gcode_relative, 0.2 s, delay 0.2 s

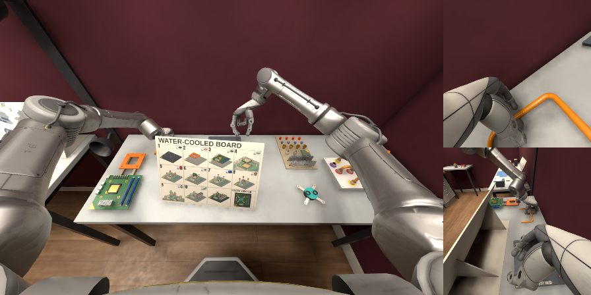R 637 -98 1011, -56 -2 -83, 34 90 -26, 30, tips 15 27 135, 26 74 136, 6 74 135, -11 43 71. L 772 304 803, 0 0 -100, -100 1 0, 11, tips 17 -31 122, 18 -71 123, 7 -47 80, -11 -44 71. Base. Camera 137 0 1456, 68 -1 -74, -1 -100 0

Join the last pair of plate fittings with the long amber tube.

T1 G91 G1 X0.0 Y0.0 Z0.0 A0.0 B0.0 C0.0 S30.0
T2 G91 G1 X0.0 Y0.0 Z0.0 A0.0 B0.0 C0.0 S4.7
T2 M100 (thumb) 0.6 -2.7 0.2
T2 M100 (index) 0.0 2.1 0.0
